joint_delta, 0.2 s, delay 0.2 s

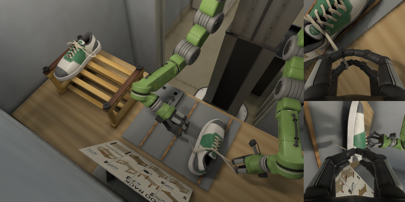R joints 10 1 39 60 108 -129 -47, 525 -61 132, 2 87 -50, -13 49 86, 0, tips 18 -3 144, 18 8 144, -18 21 147, -18 -21 146. L joints 13 -5 62 45 75 -137 3, 520 200 84, -1 -40 -92, -75 61 -26, 0, tips 18 4 131, 18 -5 130, -18 -8 144, -18 4 142. Torso joints 748. Base. Camera 880 50 1024, -39 -30 -87, -55 84 -4

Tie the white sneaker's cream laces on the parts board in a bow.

R500500500500500500499500t500507496i500487494m500500500r500501500 L495495502507512497477500t500482485i500526477m500510495r500493497 B500500500
